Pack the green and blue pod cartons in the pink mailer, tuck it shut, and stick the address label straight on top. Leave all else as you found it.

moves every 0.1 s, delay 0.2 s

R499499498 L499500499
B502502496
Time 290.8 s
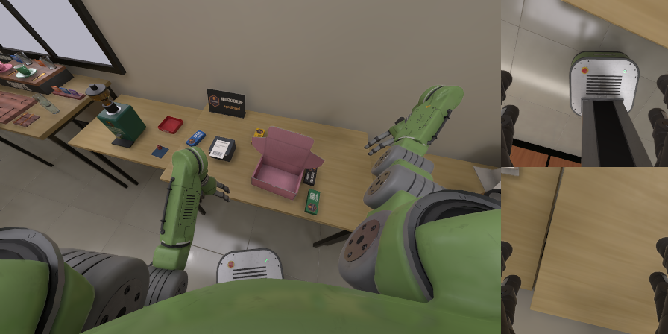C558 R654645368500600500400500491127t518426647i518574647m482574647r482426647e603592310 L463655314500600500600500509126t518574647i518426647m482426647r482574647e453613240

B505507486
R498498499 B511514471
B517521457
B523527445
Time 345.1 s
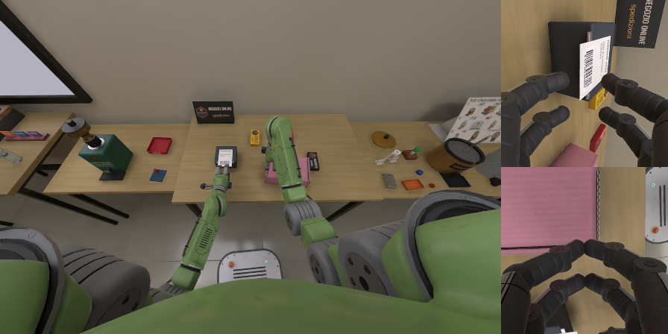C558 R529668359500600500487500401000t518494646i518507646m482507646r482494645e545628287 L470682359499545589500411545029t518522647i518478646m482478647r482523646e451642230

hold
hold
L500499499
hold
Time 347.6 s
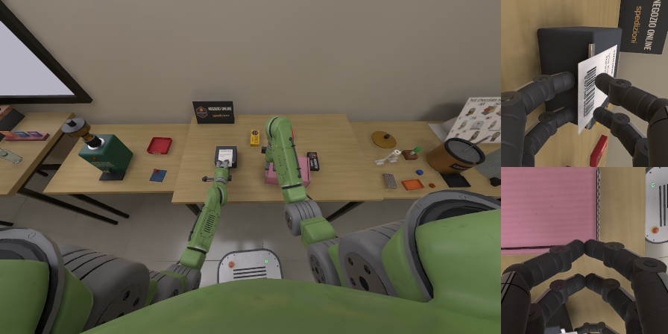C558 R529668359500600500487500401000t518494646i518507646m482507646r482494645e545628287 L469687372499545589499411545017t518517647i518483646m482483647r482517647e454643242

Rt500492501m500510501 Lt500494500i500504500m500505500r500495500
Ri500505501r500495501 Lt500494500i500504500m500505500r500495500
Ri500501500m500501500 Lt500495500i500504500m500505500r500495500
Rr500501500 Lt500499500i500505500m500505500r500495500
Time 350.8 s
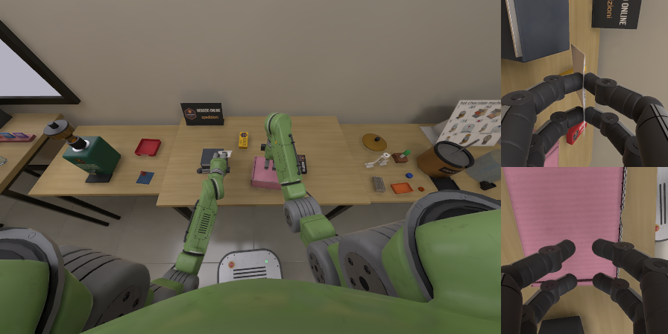C558 R528665360500600500486500401015t518485646i518515646m482515647r482485646e545626289 L470664369499545589500411545000t518504646i518493645m482495646r482506646e454642238

B508450502
B507460501
B504471501
B502484500
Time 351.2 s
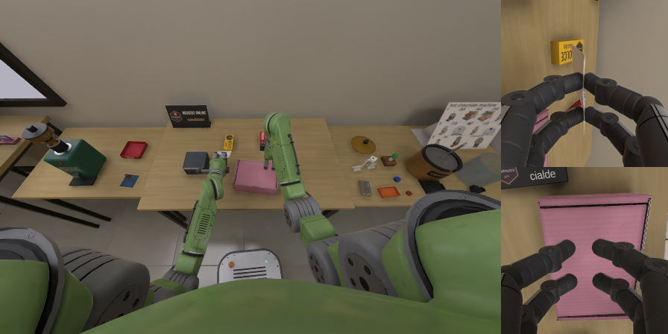C558 R527665360500600500486500401015t518485646i518515646m482515647r482485646e541626288 L468664369498545589500411545000t518504646i518493645m482495646r482506646e450642237

hold
hold
hold
hold
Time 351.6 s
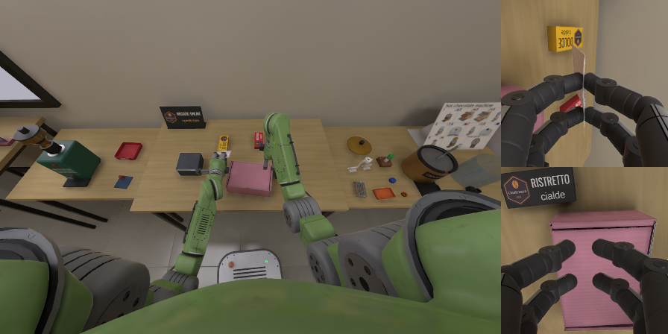C558 R526665360500600500486500401015t518485646i518515646m482515647r482485646e542626288 L468664368498545589500411545000t518504646i518493645m482495646r482506646e452642237

hold
hold
hold
hold
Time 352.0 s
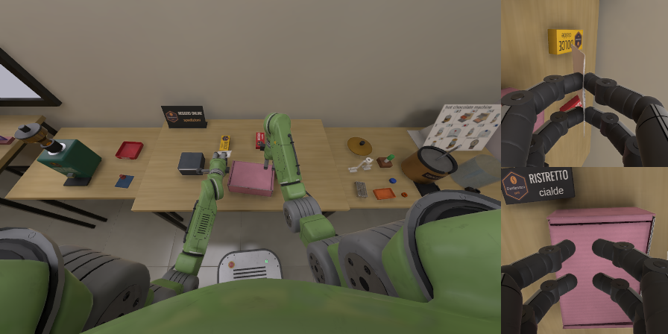C558 R527665360500600500486500401015t518485646i518515646m482515647r482485646e544626289 L469664369499545589499411545000t518504646i518493645m482495646r482506646e454642238

hold
hold
L510499493500501500500
R500499500 L524499487500503500500
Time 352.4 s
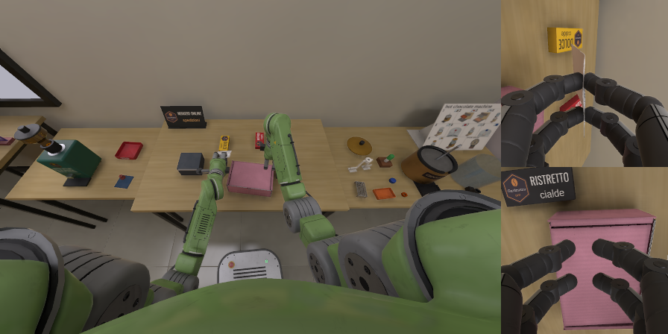C558 R527665360500600500486500401015t518485646i518515646m482515647r482485646e544626288 L469664369499545589500411545000t518504646i518493645m482495646r482506646e453642238

R497499504 L538499480500505500500
R493500509 L547499475500506500500
R487501514 L552499472500506500500
R481503516 L551500472500507500500
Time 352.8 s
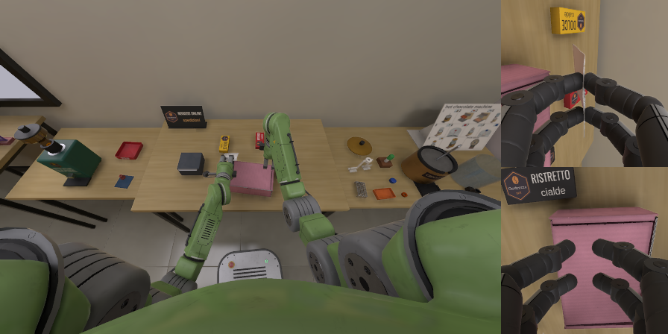C558 R526665361500600500486500401015t518485646i518515646m482515647r482485646e544626289 L480663363503546589502411545000t518504646i518493645m482495646r482506646e452642236

R475507516 L544505475498506500500
R473512513 L534512478496505500500i501512495
R475514507 L520520483493503500500
R480513503 L508526487491502500500
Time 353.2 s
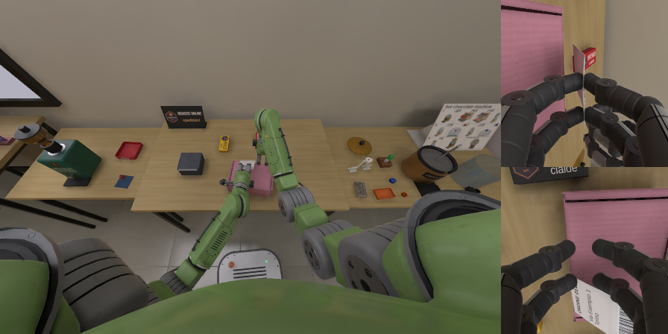C558 R518668368500600499486500401015t518485646i518515646m482515647r482485646e540624296 L500665353509547588506412547000t518504646i518493645m482495646r482506646e449642235

R485511500 L502526491491501501500
R490507499 L500522493493500501500
L499513496496500501500
R499500499
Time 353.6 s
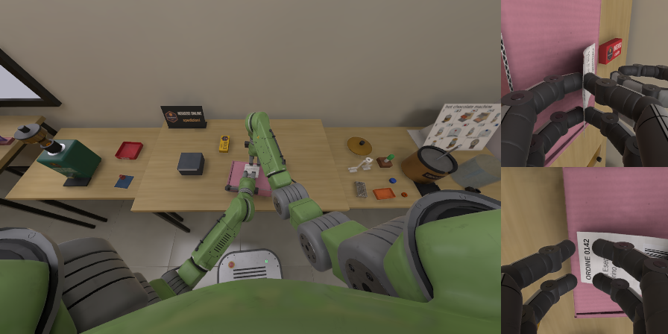C558 R510673370500600500486500401015t518485646i518515646m482515647r482485646e536624298 L504675348511557582508418556000t518504646i518493645m482495646r482506646e449642236

hold
hold
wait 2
R501499499500499500500
hold
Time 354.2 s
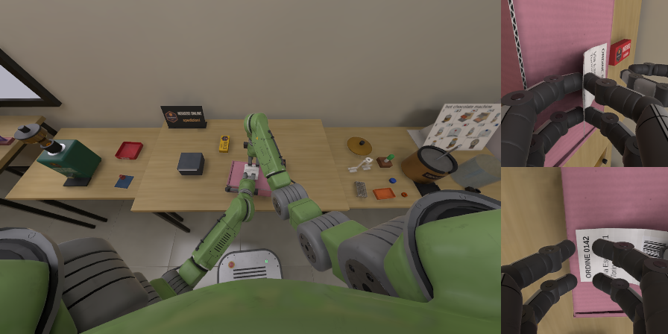C558 R509674370500600500486500401015t518485646i518515646m482515647r482485646e536624298 L503678347511559580508419558000t518504646i518493645m482495646r482506646e449642236

hold
hold
R499508496 L500499499500502500500
R499516494 L499499498500503500500
R499519494 L498499498500503500500t500489495m501513494r501484492
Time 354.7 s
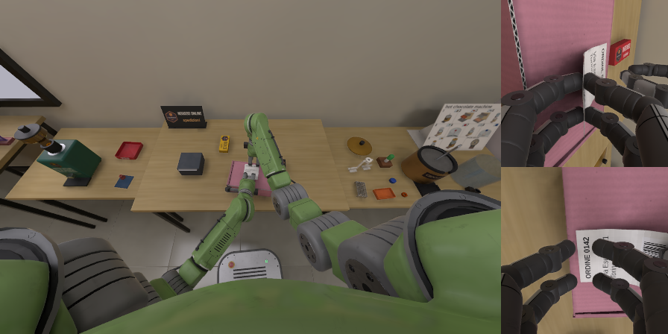C558 R510674370500600500487500401015t518485646i518515646m482515647r482485646e536624298 L503678347511559580508419558000t518504646i518493645m482495646r482506646e449642236

R499514497500501500500 L499499498500503500500
R500512498
R500510499
R501510499 L500500499
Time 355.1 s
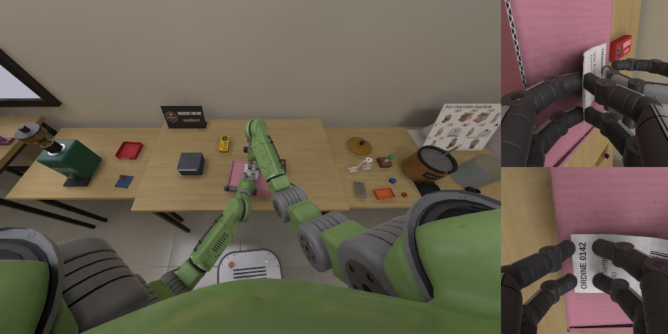C558 R509680368500600500487500401015t518485646i518515646m482515647r482485646e536626296 L503677347514559580510419558000t518504646i518493645m482495646r482506646e449642235

R500510499
R501511499
Rm500499500 Li501513494m501514493r501485492
R501510498t500503499i500494498m500494498r500505498
